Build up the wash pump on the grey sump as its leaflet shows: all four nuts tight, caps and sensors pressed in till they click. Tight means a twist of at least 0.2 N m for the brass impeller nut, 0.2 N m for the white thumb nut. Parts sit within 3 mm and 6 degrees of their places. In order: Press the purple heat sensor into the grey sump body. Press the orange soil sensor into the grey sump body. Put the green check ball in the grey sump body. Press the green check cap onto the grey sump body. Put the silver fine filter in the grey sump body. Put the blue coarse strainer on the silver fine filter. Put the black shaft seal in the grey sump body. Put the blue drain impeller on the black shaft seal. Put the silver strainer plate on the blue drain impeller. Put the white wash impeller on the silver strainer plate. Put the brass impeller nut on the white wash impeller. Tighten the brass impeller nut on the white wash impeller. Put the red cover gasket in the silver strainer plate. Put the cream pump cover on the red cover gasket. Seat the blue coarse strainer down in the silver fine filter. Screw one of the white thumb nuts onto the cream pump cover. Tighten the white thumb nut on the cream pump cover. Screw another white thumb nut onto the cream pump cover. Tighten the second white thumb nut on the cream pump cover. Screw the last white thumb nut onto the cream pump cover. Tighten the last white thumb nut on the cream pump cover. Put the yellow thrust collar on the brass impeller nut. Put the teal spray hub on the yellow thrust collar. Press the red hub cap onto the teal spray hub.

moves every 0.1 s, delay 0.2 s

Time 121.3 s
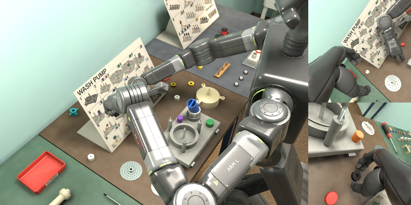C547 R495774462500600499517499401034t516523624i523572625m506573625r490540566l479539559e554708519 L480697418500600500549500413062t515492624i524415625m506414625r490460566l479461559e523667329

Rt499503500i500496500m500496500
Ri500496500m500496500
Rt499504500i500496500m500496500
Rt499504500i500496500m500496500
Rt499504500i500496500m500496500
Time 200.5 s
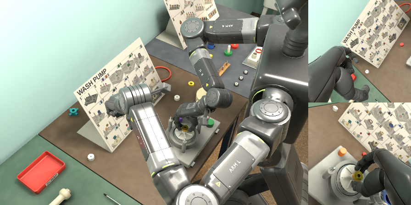C547 R534751453500600500403500522029t514523624i523568626m506568625r490542556l478542551e543681522 L482697418500600500549500413041t515492617i515415618m506457574r490460566l479461559e525667328

R502498501500443500500r500499504l500499503e514456533
R502499501499443500500r500500504l501498503e513454524
R501499501499443500500r500500502l500499503
R500499501500444500500
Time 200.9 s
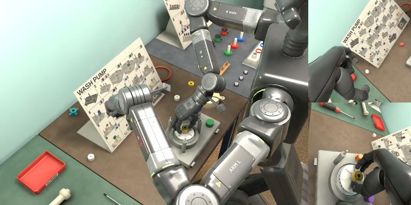C547 R535751453499600500416500446033t514523624i523571626m506571625r490541563l479539556e548662534 L482697418500600500549500413041t515492617i515415618m506457574r490460566l479461559e525667327

R500498500500444500500r500500502
R500498500499444499500
R500498500499443499500r500499502
R500498501500444500500e489485458
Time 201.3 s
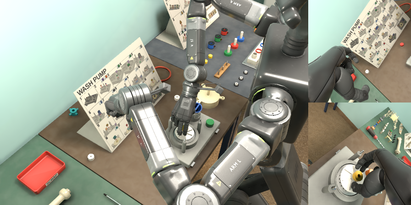C547 R535751453499600500480500402033t514523624i523571626m506571625r490541565l478539559e547643526 L482697417500600500549500413041t515492617i515415618m506457574r490460566l479461559e525667327

R501499501500443500500e489506472
R501500502501444499500e489522485
R501499502501444500500e489531490
R500499501501445500500e489539490
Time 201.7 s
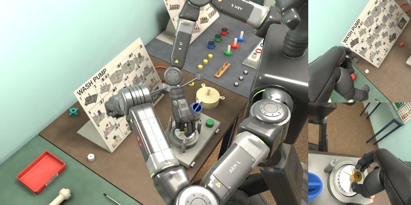C547 R535751453500600499556499417033t514523624i523571626m506571625r490540566l478539559e542643514 L482697417500600500549500413041t515492617i515415618m506457574r490460566l479461559e525667328

R500500500501446500500i500498500m500499500e490541487
R500500499501460500500t501504501i500494500m500495500e493534489
R500500499500481501500e497520496
R501499499500495500500t500504500i500494500m500495500
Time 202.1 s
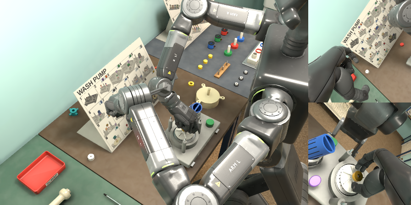C547 R534751454500600500597500474031t515523624i523568626m506569625r490540566l478539559e539658511 L482697417500600500549500413041t515492617i515415618m506457574r490460566l479461559e525667328

Rt500505500i500494500m500495500
Rt500505500i500496500m500495500
Rt500500499i500500499m500495500
R501499500500501501500t500504499i500496499m500499500r500500499
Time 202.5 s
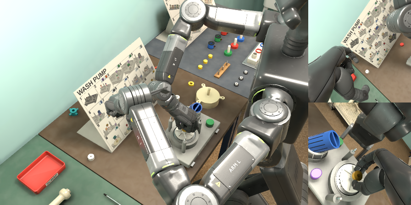C547 R535751453500600500598500479021t515527625i524563626m506563625r490540566l478539559e539660511 L482697418500600500549500413041t515492617i515415618m506457574r490460566l479461559e525667328

R501500500500516501500t501509497i499493498m500497498r500500498l500501499e504512520
R500499501500537500500t501510498r500500497l501501497e512518542
R501499502499551500500r500500497e517513550
R501499502500556500500r500500497l501501498e521504549
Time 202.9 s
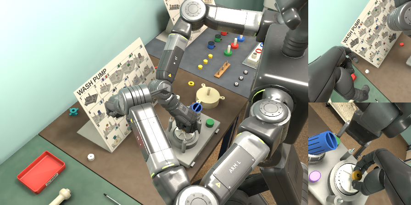C547 R534751453500600500590500457019t515528624i524563626m506562625r490540565l479539558e541663519 L482697417500600500549500413041t515492617i515415618m506457574r490460566l479461559e525667328

R501499501500557500500t502510498i499493498m500496498r500500497l500500498
R501499500499556500500t503511498i499492498m500495498r500500497l500500498
R501499500499553500500t503512497m500494498r500500497l500500498
R502499499499548500500m500495498r500500497l500501498
